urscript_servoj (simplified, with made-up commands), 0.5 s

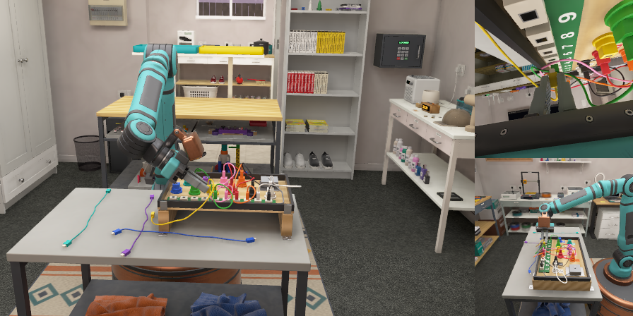R joints -26 7 105 57 74 -107, 573 454 126, -31 75 -58, -92 -39 -1, 12. Camera 1610 1023 568, -87 -40 -29, -42 91 2
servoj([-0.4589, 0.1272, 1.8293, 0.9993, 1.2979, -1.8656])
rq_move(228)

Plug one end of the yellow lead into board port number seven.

servoj([-0.4458, 0.1246, 1.8403, 0.9969, 1.3033, -1.8785])
rq_move(254)
